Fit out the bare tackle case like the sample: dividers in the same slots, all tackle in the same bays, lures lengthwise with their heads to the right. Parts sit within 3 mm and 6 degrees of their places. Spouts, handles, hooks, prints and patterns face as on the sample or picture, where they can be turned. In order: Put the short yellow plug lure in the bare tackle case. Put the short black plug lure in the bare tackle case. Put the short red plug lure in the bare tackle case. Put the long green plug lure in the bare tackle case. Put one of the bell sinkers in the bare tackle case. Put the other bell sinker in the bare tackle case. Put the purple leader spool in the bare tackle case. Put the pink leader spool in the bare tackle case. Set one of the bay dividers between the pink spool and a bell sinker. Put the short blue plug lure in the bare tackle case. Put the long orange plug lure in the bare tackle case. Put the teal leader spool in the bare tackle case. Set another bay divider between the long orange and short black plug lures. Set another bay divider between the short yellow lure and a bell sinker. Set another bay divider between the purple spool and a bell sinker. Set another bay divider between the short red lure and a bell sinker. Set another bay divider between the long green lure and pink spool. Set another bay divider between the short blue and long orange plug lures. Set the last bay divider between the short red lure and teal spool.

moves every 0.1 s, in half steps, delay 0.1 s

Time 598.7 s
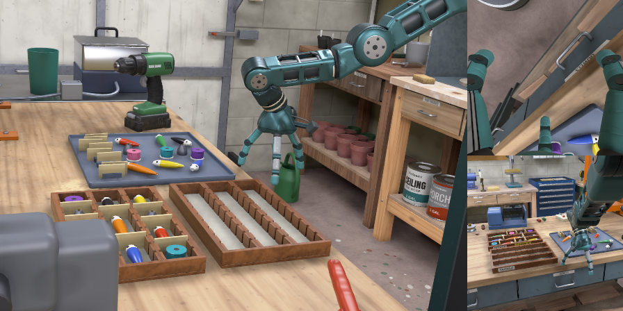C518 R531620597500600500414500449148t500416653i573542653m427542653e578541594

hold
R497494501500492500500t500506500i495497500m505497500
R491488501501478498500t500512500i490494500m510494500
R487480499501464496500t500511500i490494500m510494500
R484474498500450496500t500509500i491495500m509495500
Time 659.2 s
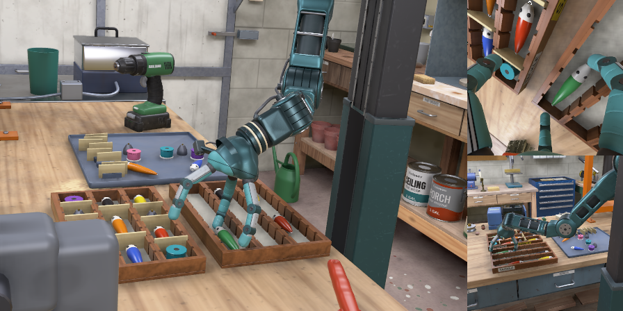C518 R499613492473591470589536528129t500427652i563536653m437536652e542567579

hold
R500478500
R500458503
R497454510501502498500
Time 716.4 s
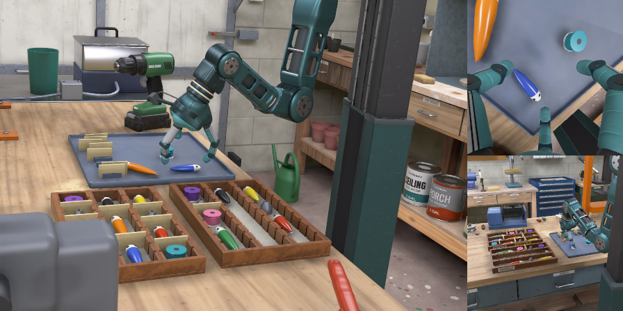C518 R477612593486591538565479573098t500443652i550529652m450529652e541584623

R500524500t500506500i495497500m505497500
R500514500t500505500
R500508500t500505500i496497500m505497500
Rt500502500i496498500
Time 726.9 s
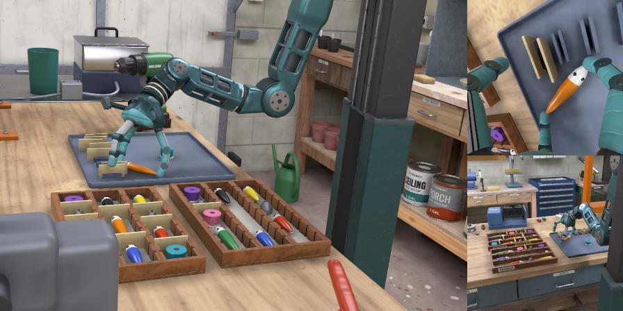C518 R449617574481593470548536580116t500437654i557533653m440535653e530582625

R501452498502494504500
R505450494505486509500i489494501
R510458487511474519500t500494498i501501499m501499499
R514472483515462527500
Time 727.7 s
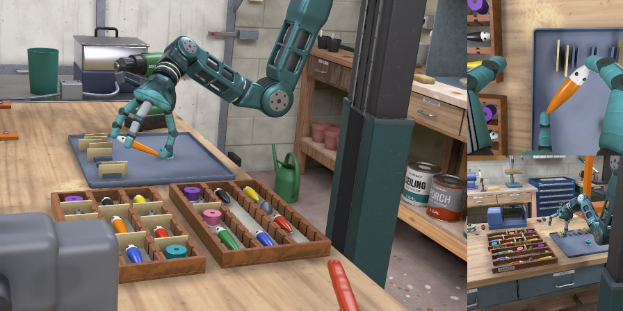C518 R453603570466590474502528596121t500433652i560535652m440534652e529582623

R520492478529442538500i498499500m503498500
R520494478529442538500
R520494478529442538500
R520496478531444538500i497498501
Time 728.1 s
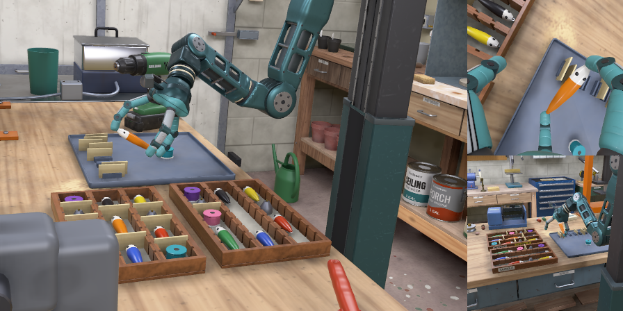C518 R457601565451583475456501590120t500432653i560535652m441534652e530582621

R521496476531444538500m503499501
R523496477531444538500i496498501
R523496477531444538500
R523498477530444536500
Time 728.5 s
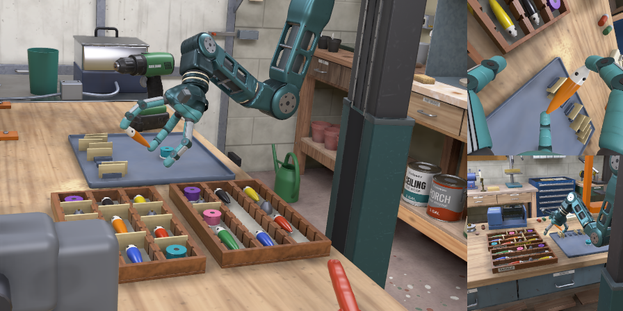C518 R461599560439574470428465559120t500432653i560535652m441534652e532582619

R525498479530442536500i496498501
R525498479531442538500
R524498476531444538500m504498501
R525500474531444538500i496498500
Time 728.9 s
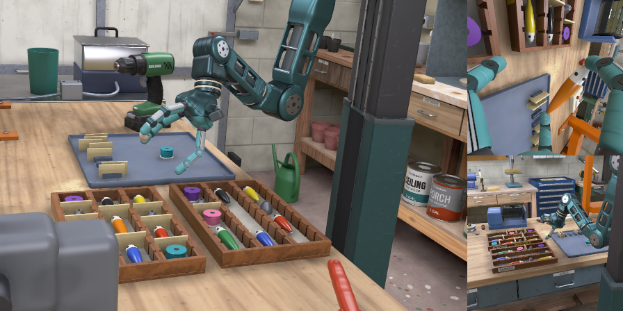C518 R467599554435564458426434514120t500432653i559534653m441534652e535582618

R527500475530442536500
R528498474530442536500i496497500
R530498472531442535500m505497501
R530500472532440533500
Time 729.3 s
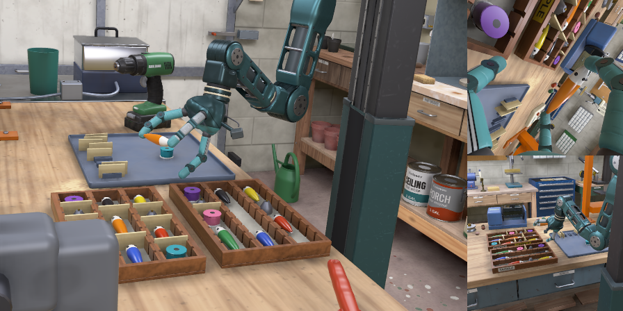C518 R472599549439558446447419474120t500432653i559534652m440534652e538583617

R531500471532440530500
R530500468533440529500i495497501
R532500466536440529500m505497501
R532500466537442527500
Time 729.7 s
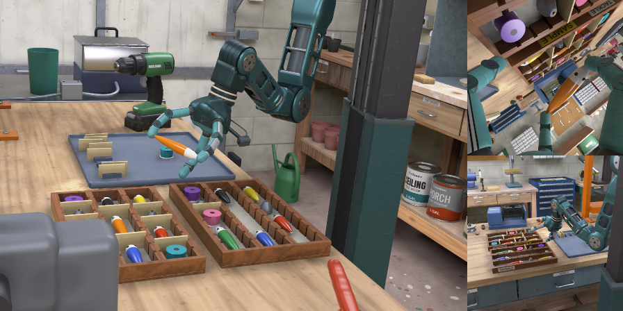C518 R479598543451559435488422439120t500432653i559534652m441534653e539583615

R532500469539442525500
R532500469540442527500
R530502468542444528500
R529502470542444528500m506497501
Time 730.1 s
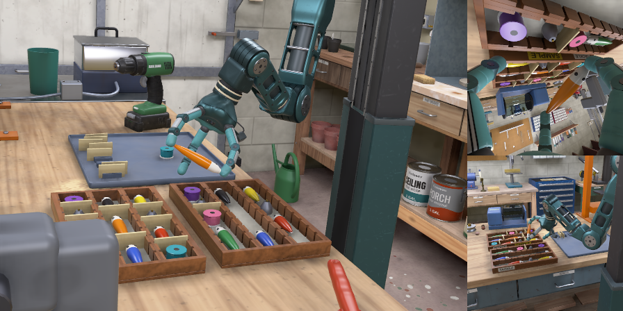C518 R487599535470571437539449424120t500432653i559534652m441534653e539581609

R530502472542444528500
R530502472542444528500
R528504474540444529500i494497501m506497500
R527506475540444529500
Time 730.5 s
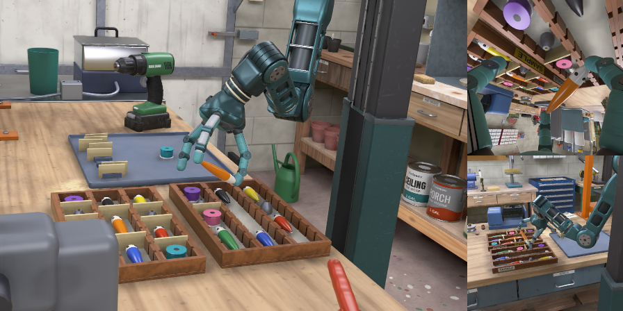C518 R494600529477584451577485438119t500432653i559534652m441534653e540579601

R527508475539444528500
R526508477539444528500
R526512480539444528500
R526514480539444525500i493496501
